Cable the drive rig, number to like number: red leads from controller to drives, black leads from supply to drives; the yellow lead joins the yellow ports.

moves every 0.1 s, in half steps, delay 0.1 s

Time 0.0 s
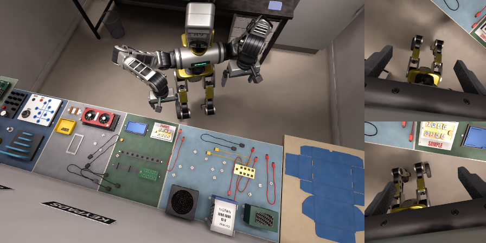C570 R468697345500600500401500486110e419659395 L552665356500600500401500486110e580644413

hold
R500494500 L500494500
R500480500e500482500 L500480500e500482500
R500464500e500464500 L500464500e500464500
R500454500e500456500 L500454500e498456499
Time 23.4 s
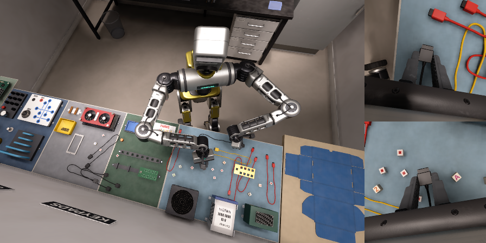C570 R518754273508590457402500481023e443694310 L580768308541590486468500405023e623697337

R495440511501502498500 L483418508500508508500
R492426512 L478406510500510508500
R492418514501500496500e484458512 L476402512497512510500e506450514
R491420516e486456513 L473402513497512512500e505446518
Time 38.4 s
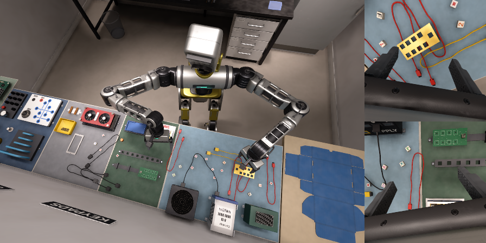C570 R459721294498590457400500505110e400684355 L575741275499598482456516588091e628692333

R493498504 L512520489508536494500
R494498505 L512520487510536495500e490500491
R493498504 L512522487509536496495e490500491
R493498504 L512520489509536496500
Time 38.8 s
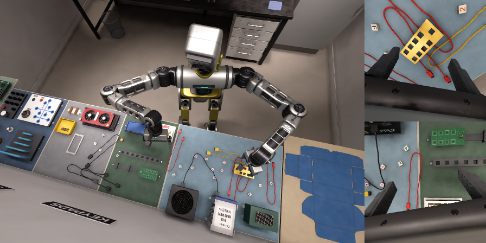C570 R457721295498590456400500505110e399685357 L577745272499599489483510598088e626694331

R494498505 L512520489509536496500
R495498503 L510520488509536498500
R493498502 L510520488507534498497
R495498503 L509514492504526499500
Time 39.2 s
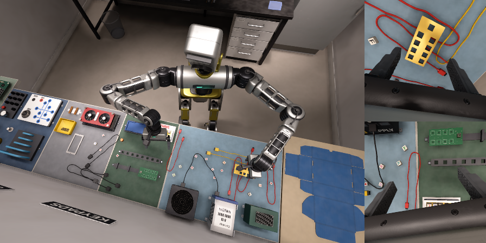C570 R456720295498590456400500505110e398685359 L579750269499600497510503599083e623695329

R497500503 L506510495502516499500
R498500501 L503504497502508499500
hold
hold
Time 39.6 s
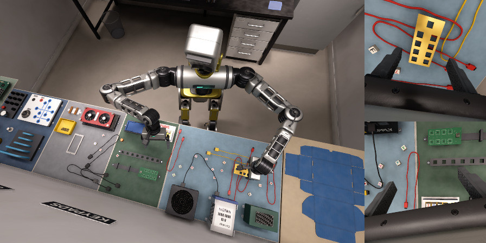C570 R455720296498590456400500505110e398685359 L581752268500600500524500597080e622696327

hold
L500522500498498499493
L502548499498496499486
L502562499
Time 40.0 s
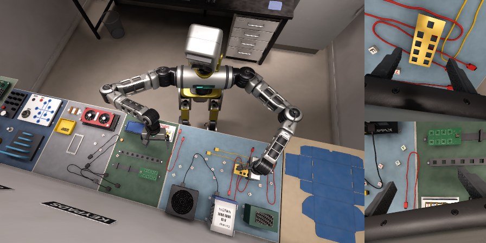C570 R455720296498590456400500505110e398685360 L581754268500600500524500597073e622697327

L502562499500498500500
L501550498500498500500e495514496
L501536498
L500522500
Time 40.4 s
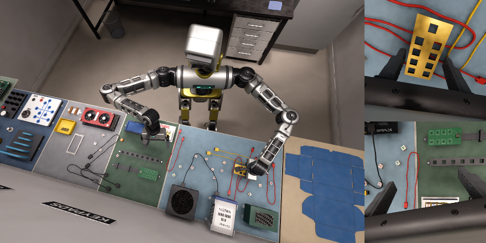C570 R455720296498590457400500505110e398685359 L581767268500600500522500598066e621702327

L499518502
L500510500
hold
hold
